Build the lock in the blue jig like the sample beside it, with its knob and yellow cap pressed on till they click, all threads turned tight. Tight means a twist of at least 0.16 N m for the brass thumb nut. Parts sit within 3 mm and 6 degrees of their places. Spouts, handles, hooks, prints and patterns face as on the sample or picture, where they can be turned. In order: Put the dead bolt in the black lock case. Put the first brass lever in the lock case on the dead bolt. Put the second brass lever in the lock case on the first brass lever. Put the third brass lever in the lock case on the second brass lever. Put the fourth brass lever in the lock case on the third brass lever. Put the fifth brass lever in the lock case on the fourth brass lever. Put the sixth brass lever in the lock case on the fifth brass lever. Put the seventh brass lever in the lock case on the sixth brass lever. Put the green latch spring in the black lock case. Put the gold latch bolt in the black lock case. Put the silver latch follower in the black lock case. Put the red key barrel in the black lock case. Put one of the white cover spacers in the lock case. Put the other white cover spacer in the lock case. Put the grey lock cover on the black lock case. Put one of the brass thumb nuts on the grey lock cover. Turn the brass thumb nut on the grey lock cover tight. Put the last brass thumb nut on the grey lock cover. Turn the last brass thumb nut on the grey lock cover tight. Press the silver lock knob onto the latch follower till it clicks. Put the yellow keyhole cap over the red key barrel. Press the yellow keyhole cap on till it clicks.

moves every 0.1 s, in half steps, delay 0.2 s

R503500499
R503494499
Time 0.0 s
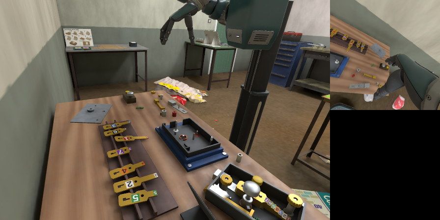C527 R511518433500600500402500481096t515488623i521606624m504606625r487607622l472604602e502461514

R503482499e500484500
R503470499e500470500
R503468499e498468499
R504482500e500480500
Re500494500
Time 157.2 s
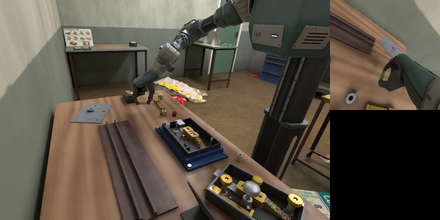C527 R477578420497600499404497471019t515524625i515570626m507544564r490542558l478541552e531514504

R552482421493434506500e479484492
R551482423493434506500
R554482422492434503500
R552482421492434503500
R552482421492436503500
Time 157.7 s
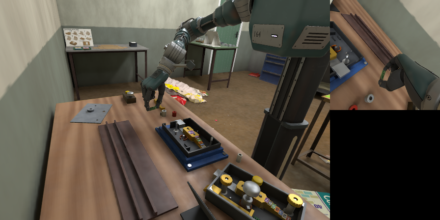C527 R489574400493599493435490425019t515524625i515570626m507545564r490542558l478541552e526512502

R549482422492436503500
R548482426491438501500
R539486438494448500500
R532490450494460500500e455468455
R524494466496472500500
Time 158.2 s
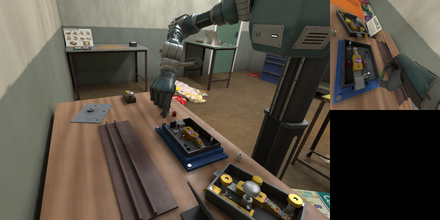C527 R501570383496599484480484403019t515524625i515570626m507545564r490542558l478541552e514508492

R518498477498480499500
R518506475498478499500
R524514464496472499500
R531524452496462499500
R534528445496456499500
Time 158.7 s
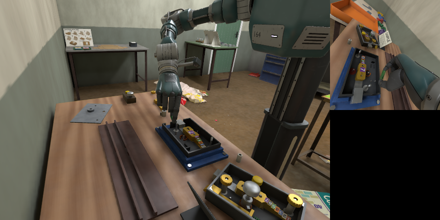C527 R508569372502598480511480403019t515524625i515570626m507545564r490542558l478541552e506503483

R532532450494460500500
R524534466496472499500
R515530484498486499500
R507522494
R503512499
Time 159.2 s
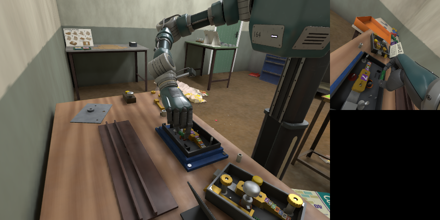C527 R514576361510597478540476411019t515524625i515570626m507545564r490542558l478541552e502511469

hold
hold
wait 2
R503500499499498502500
R503502499
R503506499500498500500
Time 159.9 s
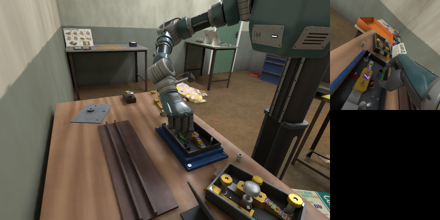C527 R515579360510597478542476412019t515524625i515570626m507545564r490542558l478541552e503514468

R503510497
R503512497t502509498r500501500
R503512499
hold
R503502499
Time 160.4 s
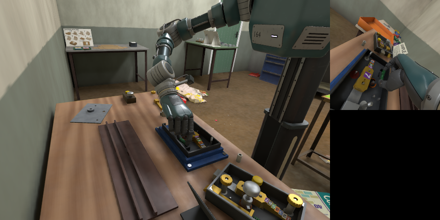C527 R515581360510597478543476413018t516524625i515570626m507545564r490542558l478541552e503515468

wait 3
Rt500504499i500496499
Rt500499500i500499500
Ri500501500
Rt500499500i500502500
Rt500498500i500503500
Rt500497500i500503500
Rt499495500i500505500m500499504r500499502l500499502
Ri500503500m500500506r500498504
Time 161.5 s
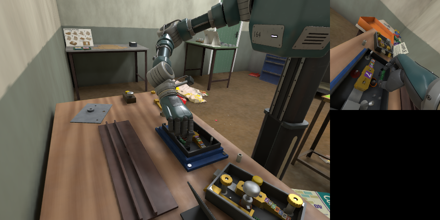C527 R515582360510597478543476413022t516522625i515573625m507545564r490542558l478541552e504516468

Rm500499507l501497504
Rm500500506r500498504l501498503
Rt499498500l501498503
Rr500500502l500500502
Rr500500502
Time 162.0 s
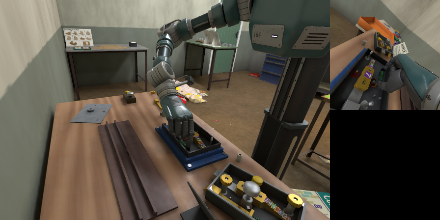C527 R515582360510597478543476413027t516518625i515577625m507544571r490540561l478539555e504516468

Rl500500501
Rm499500501r500500502l501500502
R503500499502500501500t498498500
R503496497509498505500r500501501e484474485
R503492499518498509500l500501501
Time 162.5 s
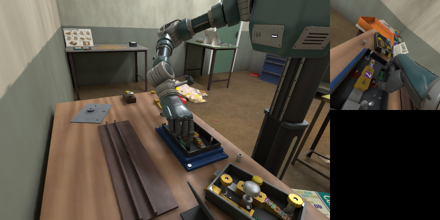C527 R515582360510597478543476413027t515518624i515577625m506544574r490540565l479538559e504516468

R497488507523498513500t500499500l500501500
R492488521525500514500t501501500
R490492526522500510500
R492496521516500508500
R496504509509500504500
